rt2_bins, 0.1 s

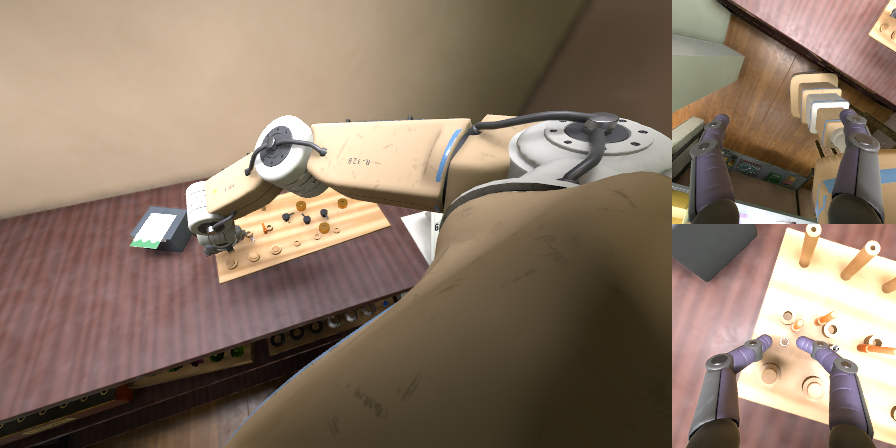R 552 -139 844, 46 -9 -88, -19 -98 -1, 28, tips 0 -22 146, 0 22 147. L 355 313 1280, 0 0 -100, 0 -100 0, 126, tips 0 75 146, 0 -74 147. Base. Head -48 53. Camera 66 -54 1467, 40 -45 -80, -74 -67 0

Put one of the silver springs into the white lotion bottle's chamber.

0 128 128 125 128 128 128 216 128 128 128 128 128 128 128 128 128 128 128 128 0 128 128 128 128 128 128 128 128 128 128 128
